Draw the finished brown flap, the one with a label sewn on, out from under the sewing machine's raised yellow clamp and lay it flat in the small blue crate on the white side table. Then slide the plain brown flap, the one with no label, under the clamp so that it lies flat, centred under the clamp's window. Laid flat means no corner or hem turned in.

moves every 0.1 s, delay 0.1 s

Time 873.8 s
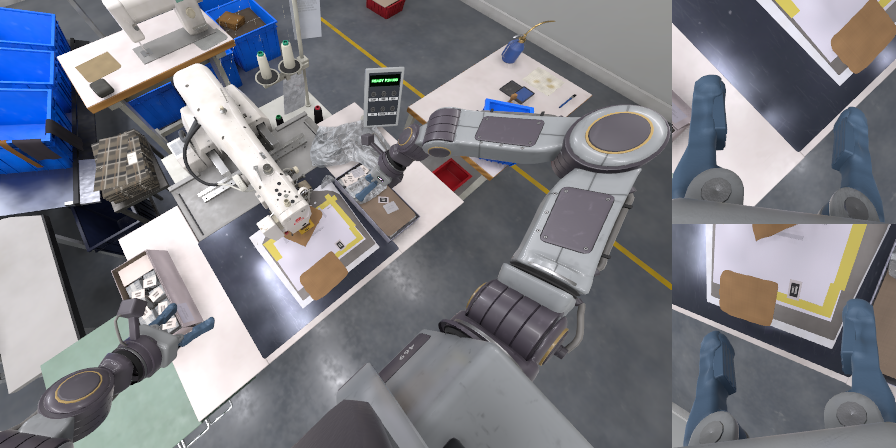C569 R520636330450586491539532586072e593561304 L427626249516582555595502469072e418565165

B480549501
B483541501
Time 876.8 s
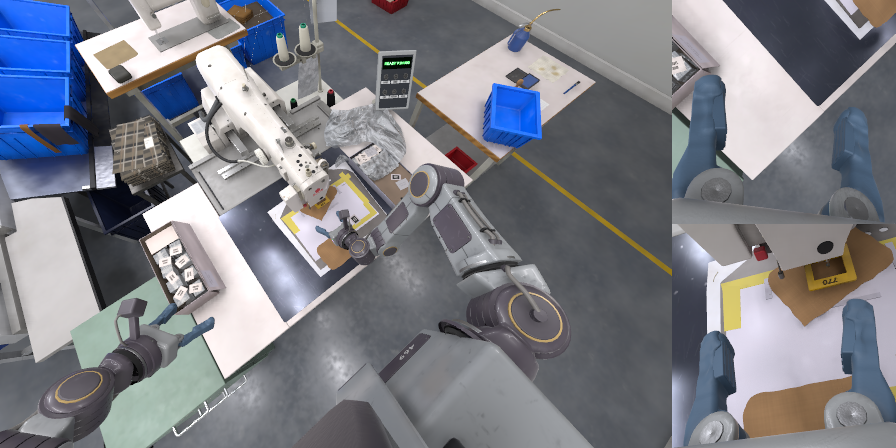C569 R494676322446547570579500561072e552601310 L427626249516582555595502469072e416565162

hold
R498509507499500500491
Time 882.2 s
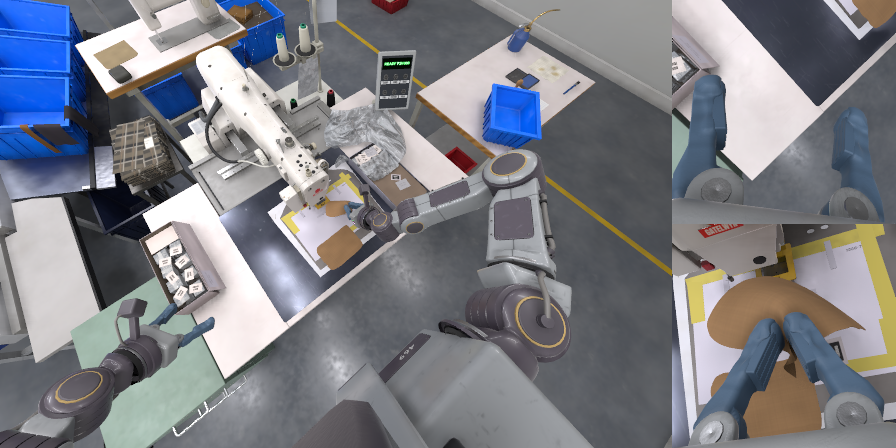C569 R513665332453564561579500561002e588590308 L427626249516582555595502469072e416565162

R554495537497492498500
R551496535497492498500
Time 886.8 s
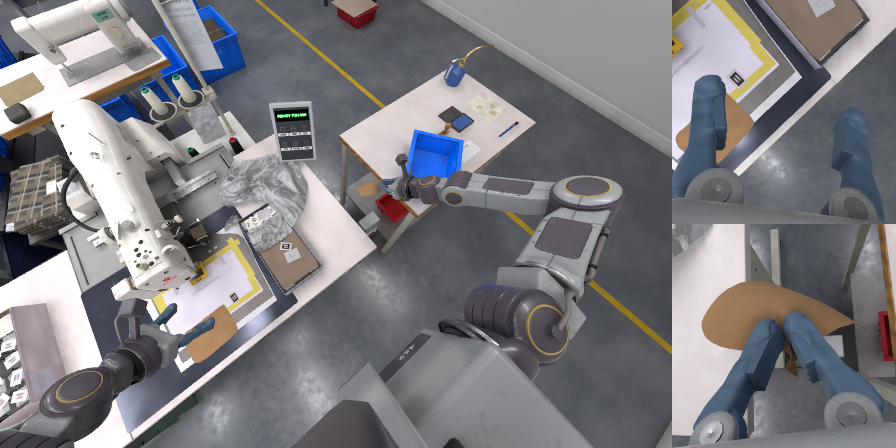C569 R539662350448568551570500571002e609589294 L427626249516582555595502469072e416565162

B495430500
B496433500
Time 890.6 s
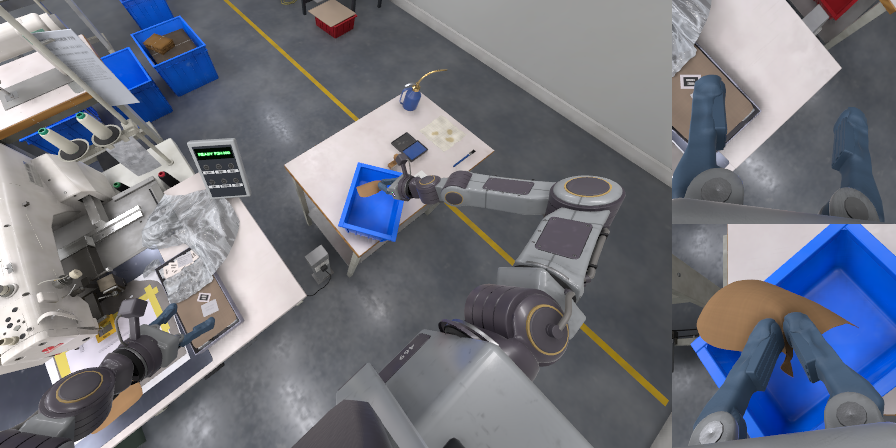C569 R539662350448568551570500571002e609589294 L427626249516582555595502469072e416565162

hold
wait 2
R508506506499501499500
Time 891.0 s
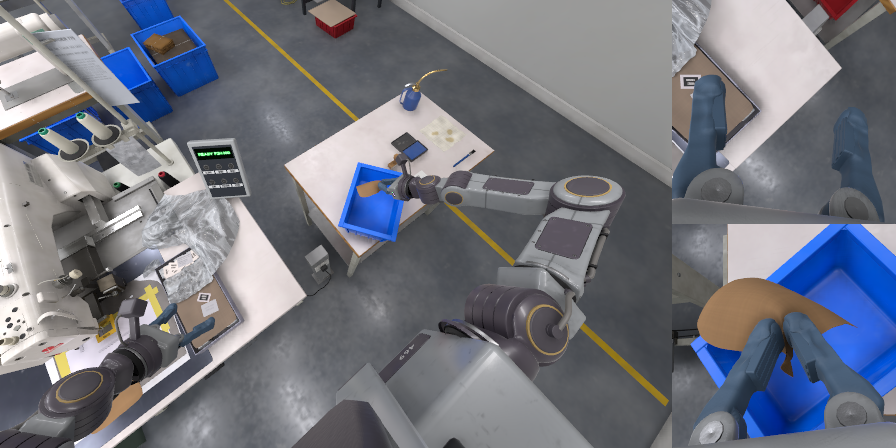C569 R539662350448568551570500571002e609589294 L427626249516582555595502469072e416565162

R515514512498501498500
R517531514496501496500
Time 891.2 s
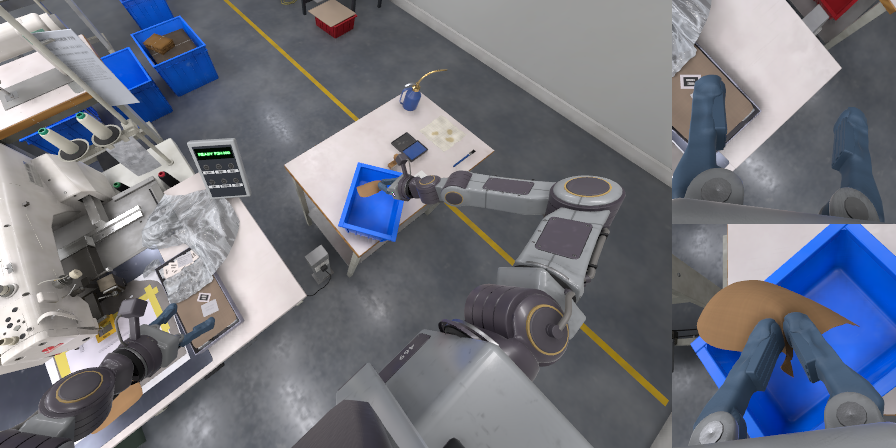C569 R540663350448569551571500571002e609589294 L427626249516582555595502469072e416565162

R514546512495501494500
R508559507495501494500
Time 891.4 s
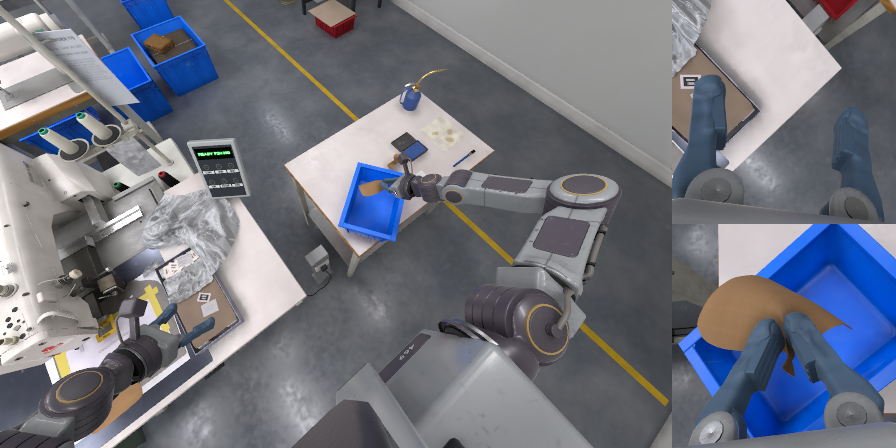C569 R543666352449570550571500571002e608589295 L427626249516582555595502469072e416565162

R503564503496501495500
R500565499496500495500
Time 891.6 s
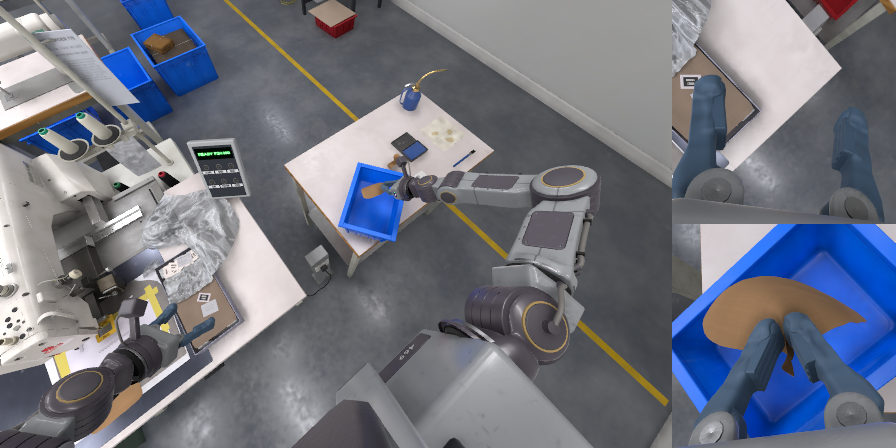C569 R544677354453574548571500570002e598591303 L427626249516582555595502469072e416565162

R497563494495500495500
R495558487491500491500
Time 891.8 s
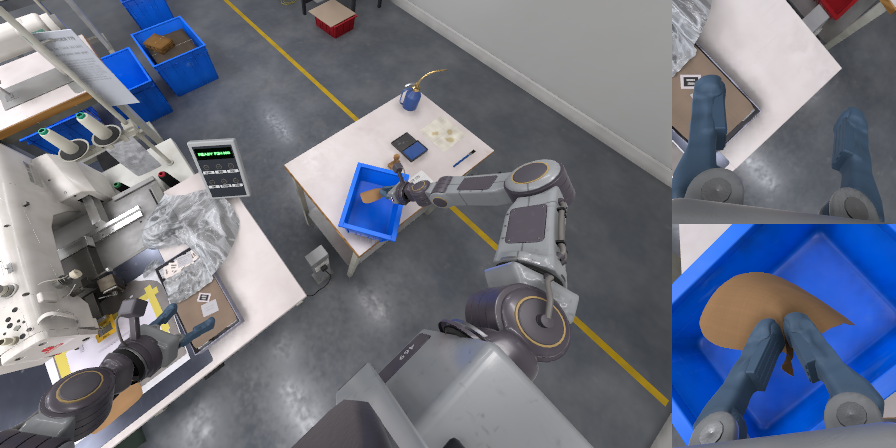C569 R545688354454576546571500570002e591596306 L427626249516582555595502469072e416565162

R493552481488500488500
R493547477486500486500
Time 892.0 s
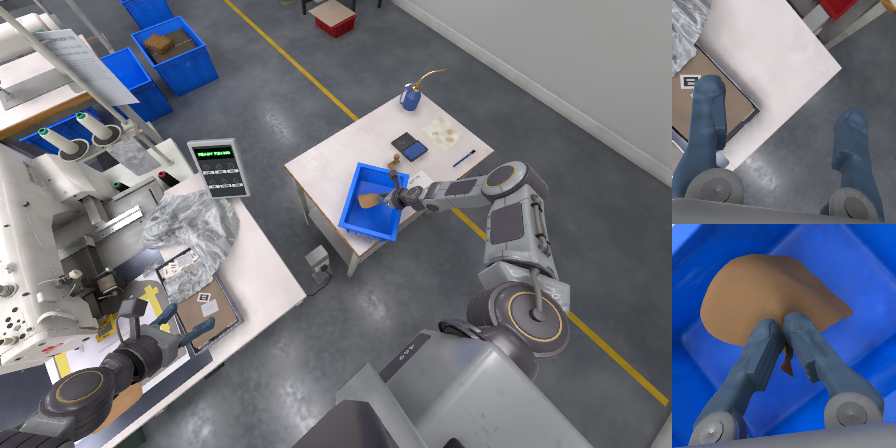C569 R544695353456579544571500570002e587598307 L427626249516582555595502469072e416565162

R494543476486500485500
R495541477487500487500
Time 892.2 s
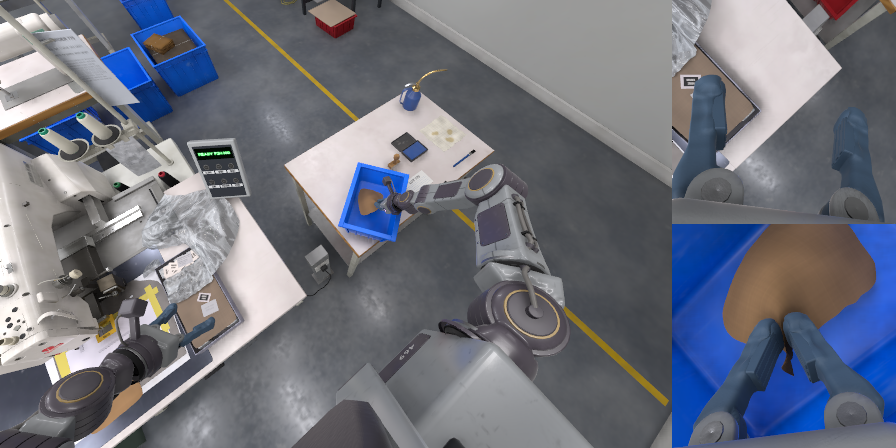C569 R543703350462585538571500570002e581602308 L427626249516582555595502469072e416565162

R496538480489501488500
R497532485492501492500
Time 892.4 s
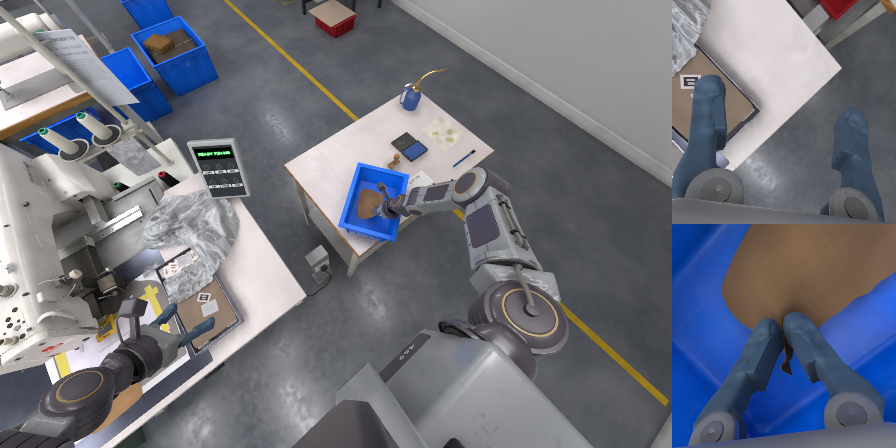C569 R542711345470591529571500570002e573607309 L427626249516582555595502469072e416565162

R498525491
R499516495498500498500
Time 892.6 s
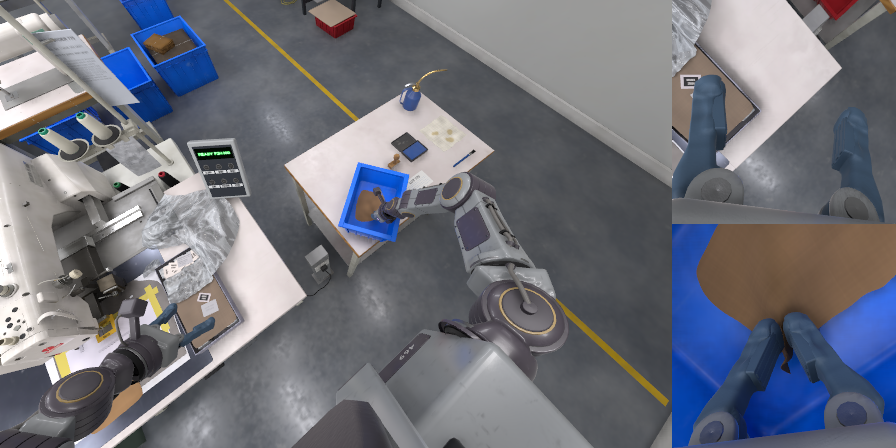C569 R541715343474593526571500570002e571609308 L427626249516582555595502469072e416565162

hold
hold
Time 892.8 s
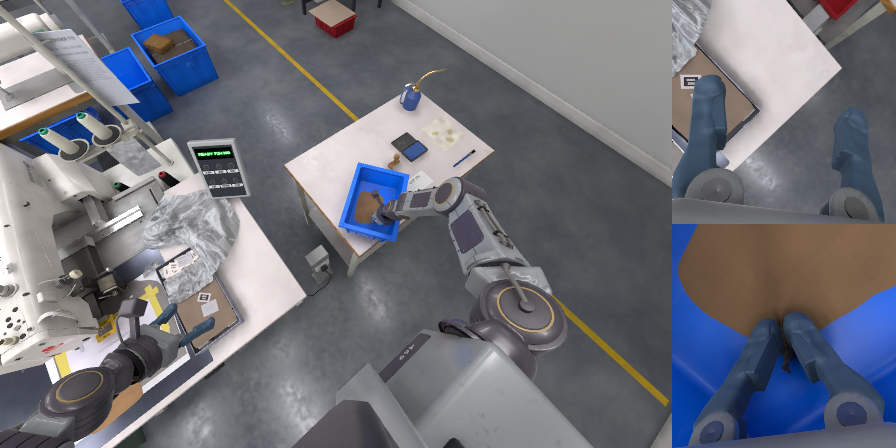C569 R541719342476594525572500570002e569612307 L427626249516582555595502469072e416565162

R500502499
hold
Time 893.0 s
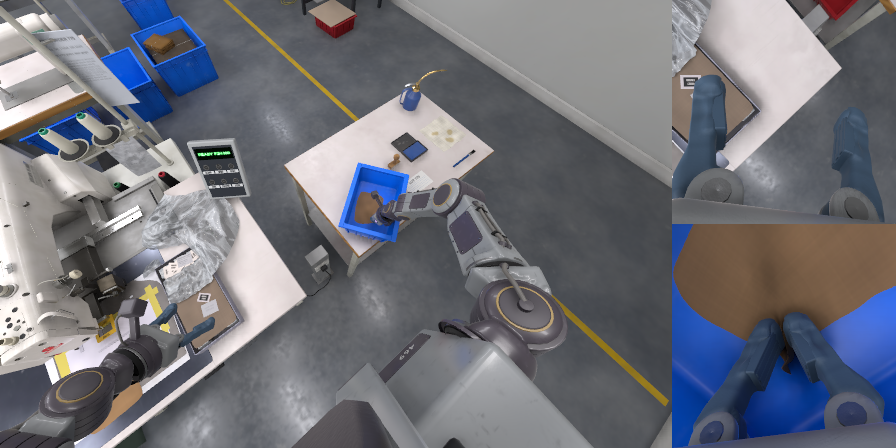C569 R541719342476594525572500570002e569612307 L427626249516582555595502469072e416565162

hold
R500500499
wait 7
R500500500500500500538
R500501500
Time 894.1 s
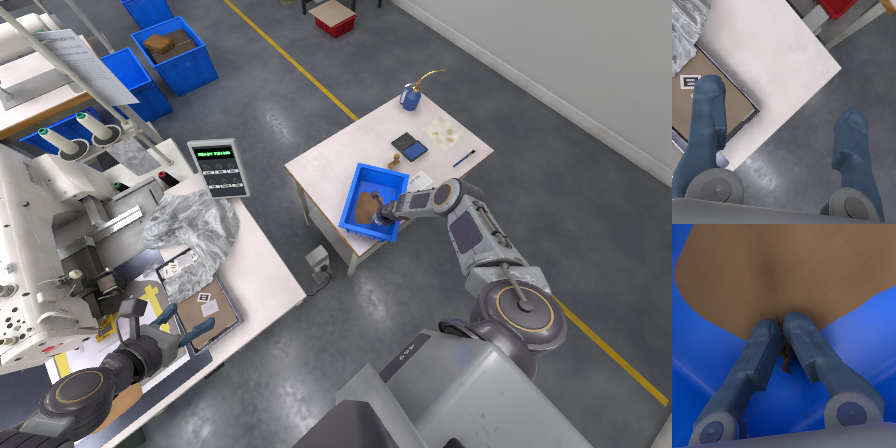C569 R541719342476594525571500570002e569612307 L427626249516582555595502469072e416565162

hold
hold
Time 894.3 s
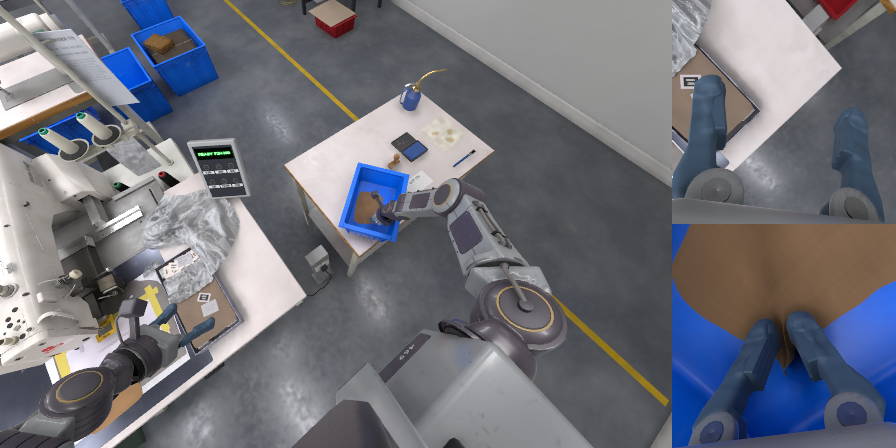C569 R541719342476594525571500570009e569612307 L427626249516582555595502469072e416565162

R500502499
hold
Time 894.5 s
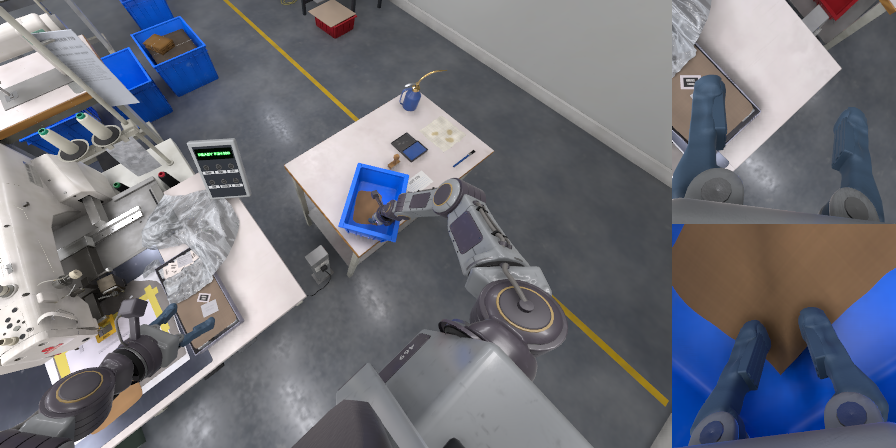C569 R541719342476594525571500570025e569612307 L427626249516582555595502469072e416565162

hold
hold
